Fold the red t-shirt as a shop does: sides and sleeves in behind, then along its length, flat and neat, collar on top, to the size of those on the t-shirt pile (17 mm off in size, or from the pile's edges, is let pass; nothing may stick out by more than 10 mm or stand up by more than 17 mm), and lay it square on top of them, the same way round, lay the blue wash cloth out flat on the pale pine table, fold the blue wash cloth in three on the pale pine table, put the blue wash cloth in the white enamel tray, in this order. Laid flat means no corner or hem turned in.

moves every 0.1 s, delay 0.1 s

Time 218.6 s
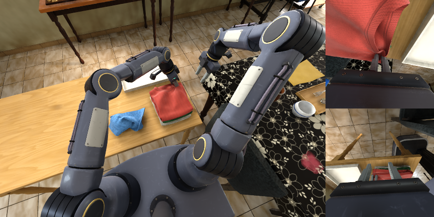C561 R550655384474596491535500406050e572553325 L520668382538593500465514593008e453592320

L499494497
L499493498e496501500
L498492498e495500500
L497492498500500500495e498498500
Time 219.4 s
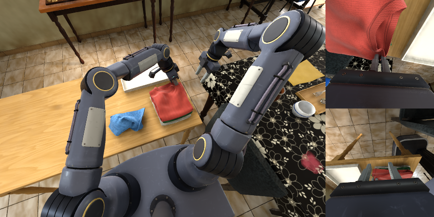C561 R550655384474596491535500406050e572554325 L519664381538593500466514593007e451590320

hold
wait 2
R497500498 L498496497
R494501497 L496493496501500499500
R491502496500500499500 L494491495
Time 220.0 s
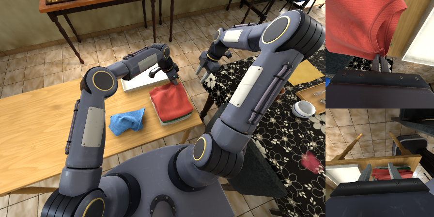C561 R549656383474596491535500406050e572553325 L519663380538593500466514593004e449588319

R490502495 L493490494500500498500
R490502495501500499500 L492490493
R489502495501500499500 L491490493501500499500
R488502494501500498500 L492491491501500499500
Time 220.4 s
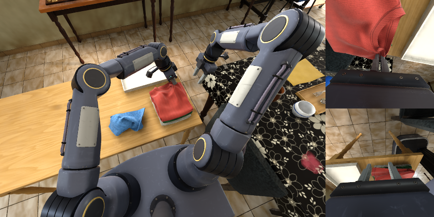C561 R546657382475596491535500406050e571553325 L516660379540592500466514593004e446586319

R487503494 L490492491501500498500
R488503495501500498500 L490492491500500498500
R487503494 L490493491500499498500
R488503494 L490493491501499498500
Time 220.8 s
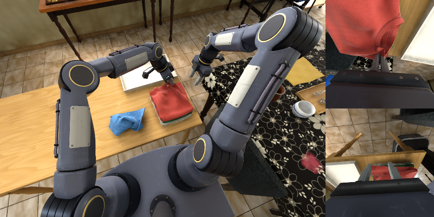C561 R541658380478597492535500406050e569552325 L513657375541591502466514593004e440581317

R488502495500500499500 L490495490501500498500
R489502495 L490495492501500498500
R490502495501500499500 L491496492
R491502496501500499500 L491497493500500499500
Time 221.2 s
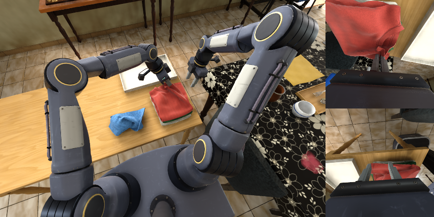C561 R537660379479597492535500406050e567551326 L509655372544590503466514593004e434577315

R492501497 L493498493500500499500
R496500498500500499500
R498500498 L498499498
hold
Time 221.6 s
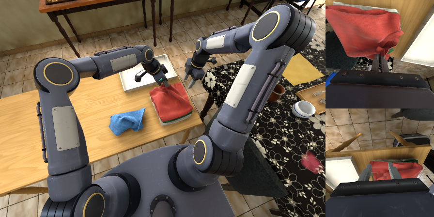C561 R534660378480598493535500406050e565551326 L507654370545589503466514593004e430576313

hold
hold
R496499497
R492500496
R489502495
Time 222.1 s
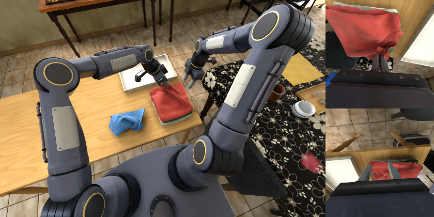C561 R533661377480598493535500406050e565551326 L506654370545589503466514593004e430576313

R488504494
R488505494
R489506495
R492507496
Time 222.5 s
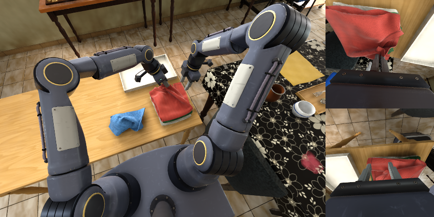C561 R529662375481598493535500406050e563551327 L506654370545589503466514593004e430576313

R493508496
R495509497
R496510498
R498509498
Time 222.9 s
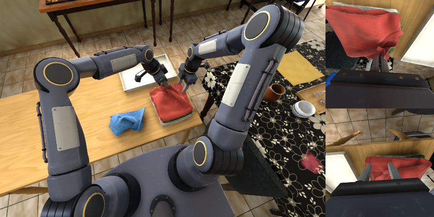C561 R526666374480598493535500406050e562553329 L506654370545589503466514593004e430576313

R498508499
R499505499
hold
hold
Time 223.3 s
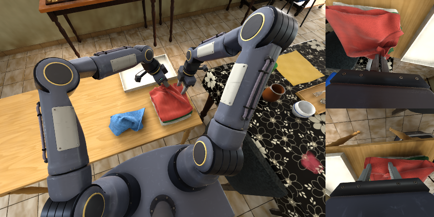C561 R526670374480598493535500406050e561554331 L506654370545589503466514593004e430576313

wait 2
R499500498
R498500498
R497500498
R496500498
R496500497
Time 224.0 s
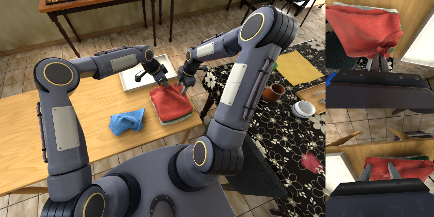C561 R525670374481598493535500406050e561554331 L506654370545589503466514593004e430576313

R495500497
R494500496
R493500496
R493500496
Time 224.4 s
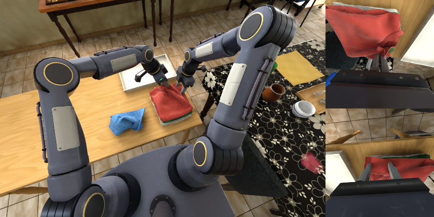C561 R523670373481598493535500406050e560554331 L506654370545589503466514593004e430576313

R492500496
R493500496
R493500496
R494500496
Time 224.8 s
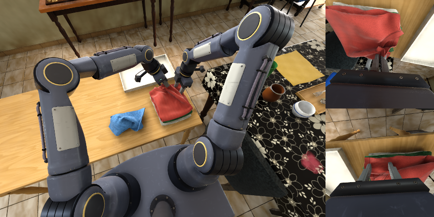C561 R521670373481598493535500406050e559554331 L506654370545589503466514593004e430576313

hold
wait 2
R498498498
R498496499
R499494499
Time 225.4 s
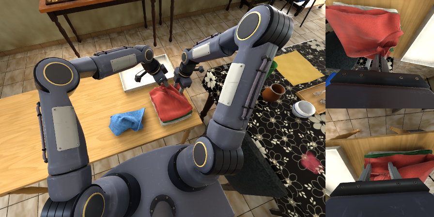C561 R520669372481598493535500406050e559554331 L506654370545589503466514593004e430576313

R500492499
R501491499
R502491500
R506491502
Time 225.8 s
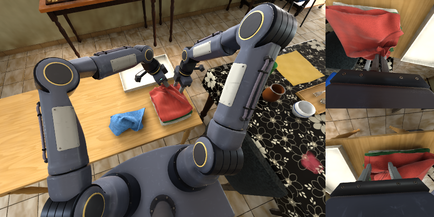C561 R520666372480598493535500406050e559552329 L507654370545589503466514593004e430576313

R510490503
R514490504
R515491504
R515493504
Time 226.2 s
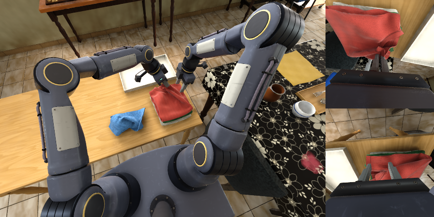C561 R524663374480598493535500406050e561551327 L507654370545589503466514593004e430576313

R513494504
R508496502
hold
hold
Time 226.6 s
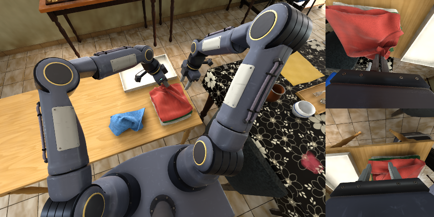C561 R529661376480598493535500406050e564551326 L506654370545589503466514593004e430576313

hold
R503498500 L502499500
R508497502500500501500 L505499502
R512497504500500502500 L507500504500500501500
R513497504499500502500 L506500505
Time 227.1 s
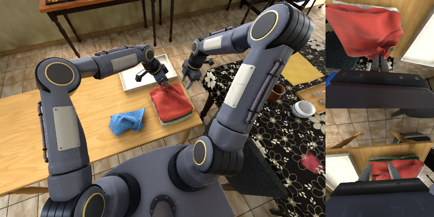C561 R531661376480598493535500406050e565551326 L508654371545589503466514593004e431576314

R514496504499500502500 L507501505500500501500
R516495505499500502500 L508501505500500501500
R517495506500500502500 L509502506500500502500
R518495506499500502500 L509501506500501502500
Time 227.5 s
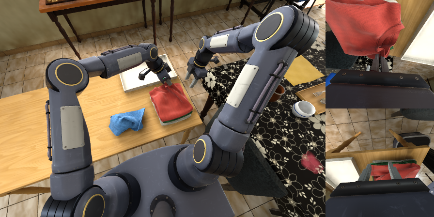C561 R537659378477597491535500406050e568552325 L511655373544590503465514593004e435578315

R517495505499500503500 L509502506500501502500
R517496505 L508503506500500502500
R516496505500500502500 L509505506500500502500
R514496505499500502500 L509505507500500503500
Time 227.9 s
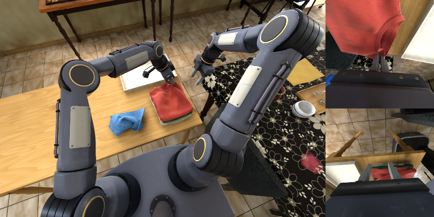C561 R544658381474596490535500406050e571554325 L514656376541591502466514593004e442581317

R512496504 L509507506500500504500
R510497502500500501500 L508508506500500504500
L507509505501500503500
R501498499 L506508504501501503500
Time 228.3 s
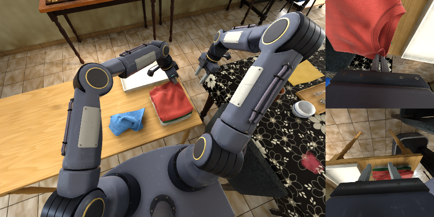C561 R550657383471595489534500406050e574555325 L519660380536593501465512593004e451586319

R499498499500500500500 L504508503500501503500
R500499499 L503509502500500504500
L501509501500500503500
L501508501500500503500
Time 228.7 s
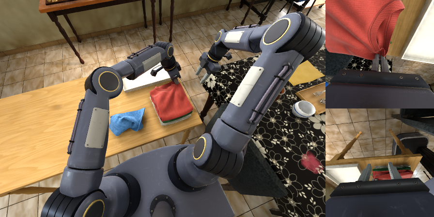C561 R550657383471595489535500406050e574555325 L520663381532595501466511593004e456589319

L500507500499500503500
L500506499
L499503499500500501500
L499501499
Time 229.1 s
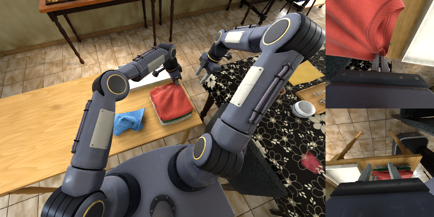C561 R550657383471595489534500406050e574555325 L521667382528596500465510593004e459592319

hold
hold
L498499500500500500510
L497499501500500500518
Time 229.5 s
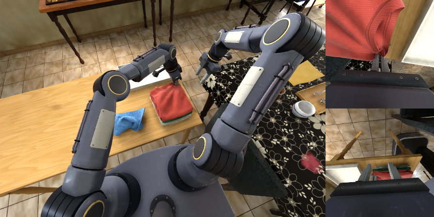C561 R550657383471595489535500406050e574555325 L521667382528596500465510593004e460593319

L497500503
L498500504500500500526
L498499504
L497498503500500500510
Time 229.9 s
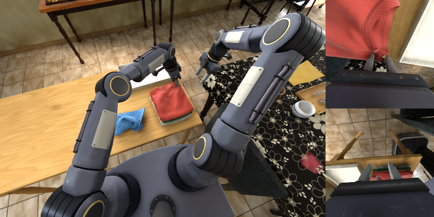C561 R550657383471595489535500406050e574555325 L520667384528596499465511593032e461595320

L497499504
L497499504500500500504
L498499503
L498498502
